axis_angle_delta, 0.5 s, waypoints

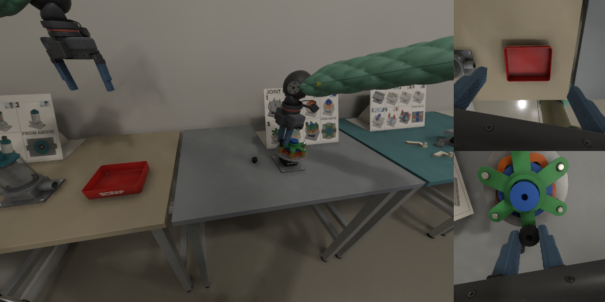R 701 -108 131, 0 0 -100, -89 -46 0, 25. L 554 523 342, 0 1 -100, 11 -99 -1, 110. Base. Camera 145 19 451, 80 15 -58, 19 -98 0

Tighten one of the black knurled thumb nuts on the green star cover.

right position: 0.0 0.0 0.1; rotation: -0.01 0.00 -1.00 27.4; gripper: 4.0
left position: 0.0 0.0 0.0
base: 0.0 0.0 0.0
